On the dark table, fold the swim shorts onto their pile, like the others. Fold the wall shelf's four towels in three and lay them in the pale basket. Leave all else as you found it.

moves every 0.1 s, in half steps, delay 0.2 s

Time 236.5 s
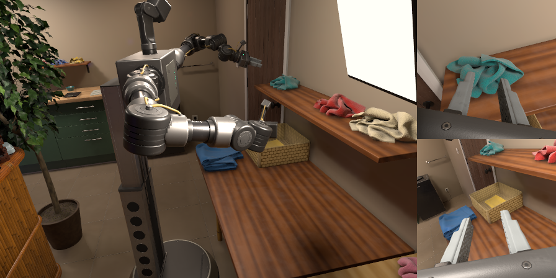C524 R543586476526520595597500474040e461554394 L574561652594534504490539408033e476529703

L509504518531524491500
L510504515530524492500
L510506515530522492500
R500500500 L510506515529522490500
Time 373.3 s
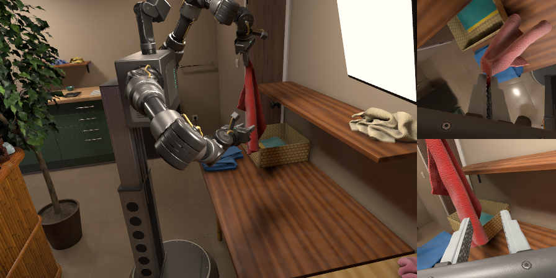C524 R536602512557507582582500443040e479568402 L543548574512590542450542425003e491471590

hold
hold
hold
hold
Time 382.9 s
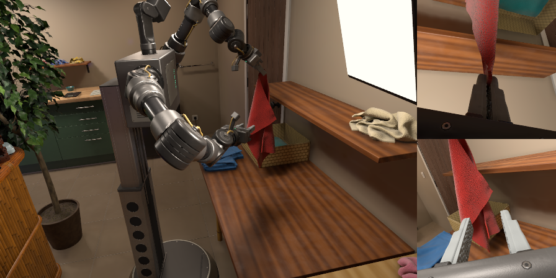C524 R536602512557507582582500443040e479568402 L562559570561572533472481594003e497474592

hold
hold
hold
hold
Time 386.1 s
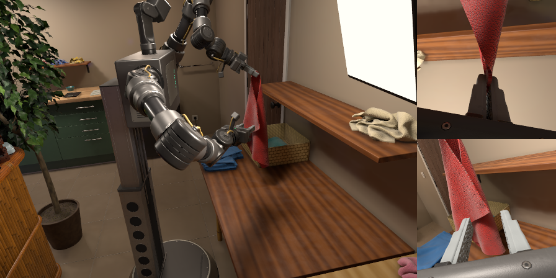C524 R536602512557507582582500443040e479568402 L553558558583556502510481598003e493471593

hold
hold
hold
hold
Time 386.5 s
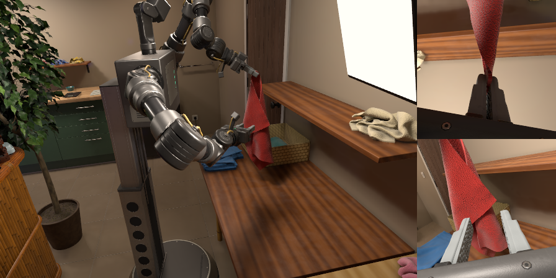C524 R536602512557507582582500443040e479568402 L553558558583556502510481598003e493471593

hold
hold
hold
hold
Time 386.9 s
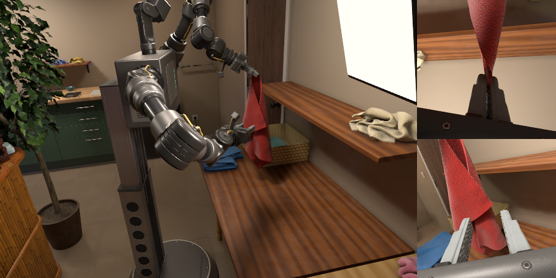C524 R536602512557507582582500443040e479568402 L553558558583556502510481598003e493471593

hold
hold
hold
hold
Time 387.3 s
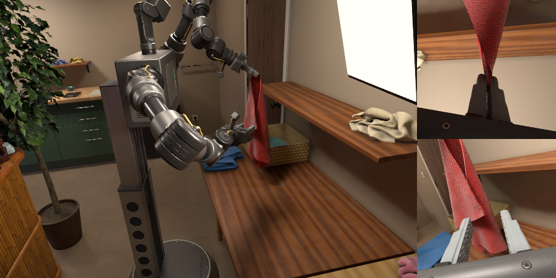C524 R536602512557507582582500443040e479568402 L553558558583556502510481598003e493471593

hold
hold
hold
hold
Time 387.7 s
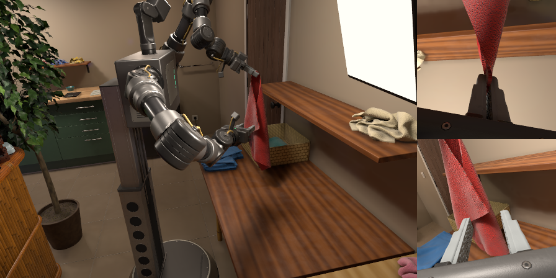C524 R536602512557507582582500443040e479568402 L553558558583556502510481598003e493471593

hold
hold
hold
hold
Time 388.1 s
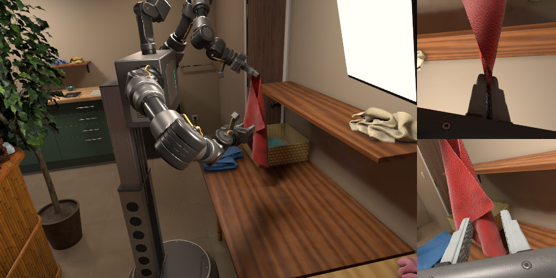C524 R536602512557507582582500443040e479568402 L553558558583556502510481598003e493471593

hold
hold
hold
hold
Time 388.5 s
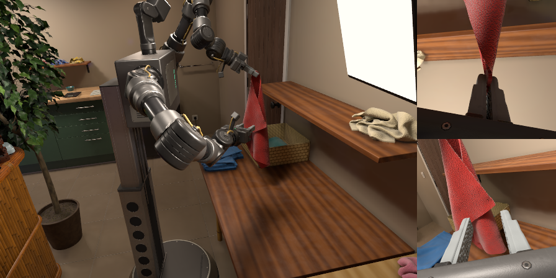C524 R536602512557507582582500443040e479568402 L553558558583556502510481598003e493471593

hold
hold
hold
hold
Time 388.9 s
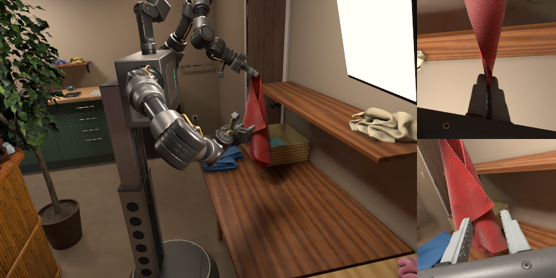C524 R536602512557507582582500443040e479568402 L553558558583556502510481598003e493471593

hold
hold
hold
hold
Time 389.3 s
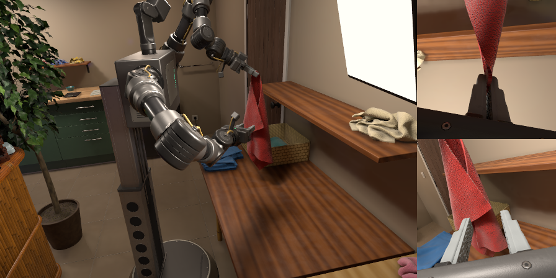C524 R536602512557507582582500443040e479568402 L553558558583556502510481598003e493471593

hold
hold
hold
hold
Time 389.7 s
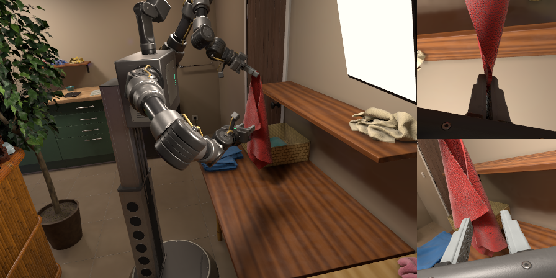C524 R536602512557507582582500443040e479568402 L553558558583556502510481598003e493471593

hold
hold
hold
hold
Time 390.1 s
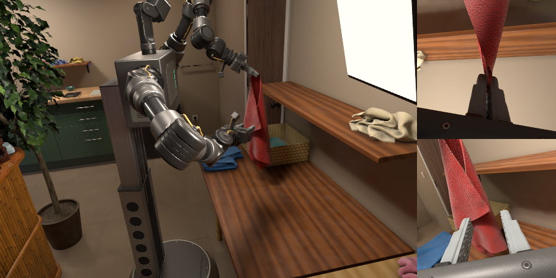C524 R536602512557507582582500443040e479568402 L553558558583556502510481598003e493471593

R517506503504488498500
R536512505506474499500e531488514
R546516506509466500500e545490523
R544516507507466501500e546494524
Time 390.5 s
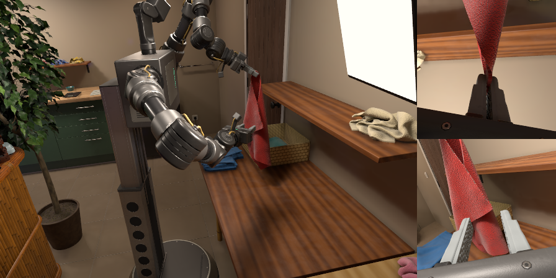C524 R537602512553505585585500447040e479568402 L552558558583556502510481598003e493471593

R539516507507468501500e548500530
R536514509506468499500e547508532
R533514508508466498500e548518539
R531516509508466498500e548524543
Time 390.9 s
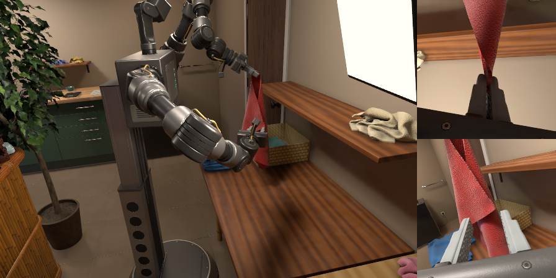C524 R546606513532501595595503468040e489567407 L553558558583556502510481598003e493471593

R529514510508468498500
R528516511509468500500
R525514514509468500500
R522516518508468498500
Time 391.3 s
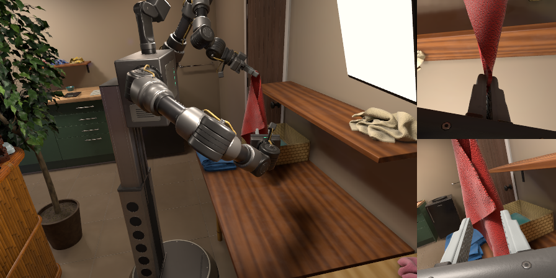C524 R552609515509495599600503491040e498571415 L553558558583556502510481598003e493471593

R519514524508468498500
R516514528506466499500
R513516531507466501500
R512516534509468500500
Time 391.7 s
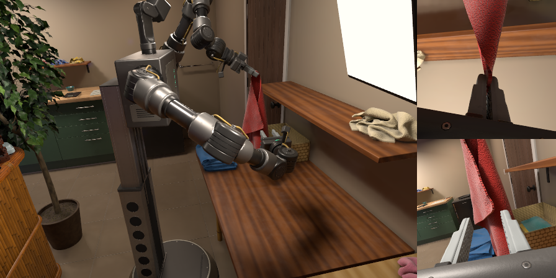C524 R557612518486489598599502514040e507580428 L553558558583556502510481598003e493471593

R511516535508468498500
R508514534508470498500
R503508523504480500500
hold
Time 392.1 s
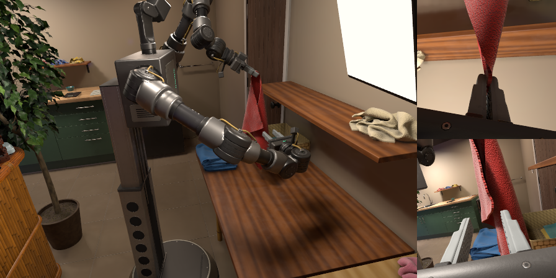C524 R559615525464484592593500537040e514591447 L553558558583556502510481598003e493471593

hold
hold
hold
R501500502
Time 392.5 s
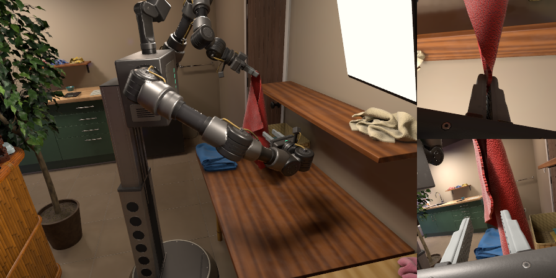C524 R559616527458483589591500542040e516594456 L553558558583556502510481598003e493471593

hold
hold
hold
hold
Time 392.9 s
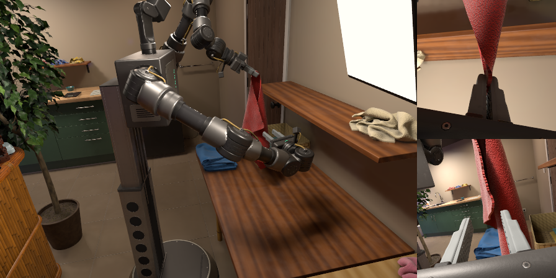C524 R560616527458483589591500542040e516594456 L553558558583556502510481598003e493471593

hold
hold
hold
hold
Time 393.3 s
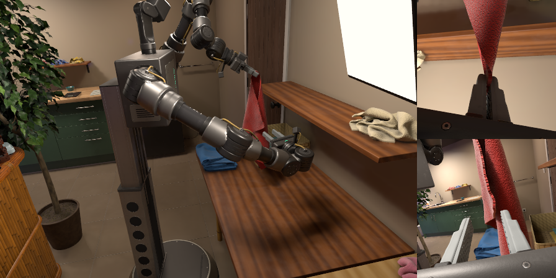C524 R559616527458483589591500542040e516594456 L553558558583556502510481598003e493471593

hold
hold
hold
hold
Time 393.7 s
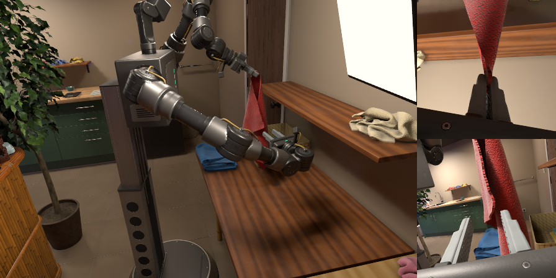C524 R560616527459483589591500542040e516594456 L553558558583556502510481598003e493471593

hold
hold
hold
hold
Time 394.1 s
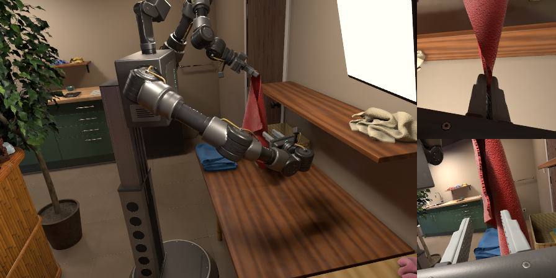C524 R560616527459483589591500542040e516594456 L553558558583556502510481598003e493471593

hold
hold
hold
hold
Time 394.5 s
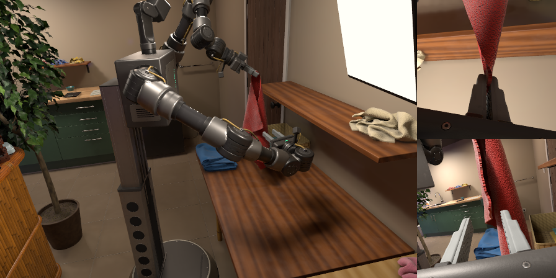C524 R560616527459483589591500542040e516594456 L553558558583556502510481598003e493471593

hold
hold
hold
hold
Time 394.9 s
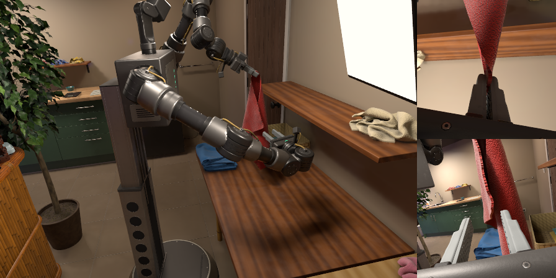C524 R560616527459483589591500542040e516594456 L553558558583556502510481598003e493471593

hold
hold
hold
R502498517500496500497
R503496534503492501500
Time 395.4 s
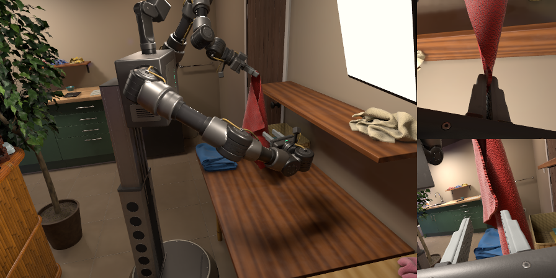C524 R560616527459483589591500542040e516594456 L553558558583556502510481598003e493471593

R503494546503490501500
R500496545503490501500
R497496539500492500500
R493496535500494500500
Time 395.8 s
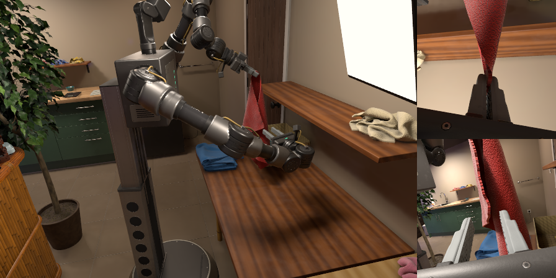C524 R560615533454481587588500547037e518595463 L553558558583556502510481598003e493471593

R489494532
R487494533500498500497
R486492529
R484492530
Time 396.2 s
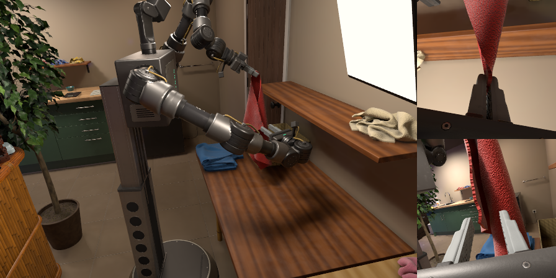C524 R559614540451481585587500550037e519595469 L553558558583556502510481598003e493471593

R480494528
R478494522
R484496512
hold
